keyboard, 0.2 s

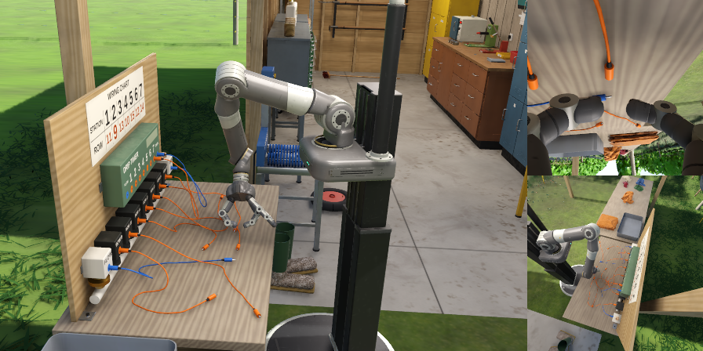R -65 931 1760, 2 81 -59, 99 -10 -11, 22, tips 0 -24 158, 30 125 157, 0 21 160, -30 125 157. Base. Camera 1005, 1 38 93, 100 -3 0

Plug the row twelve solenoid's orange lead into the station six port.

> a1 f12 s8 x1
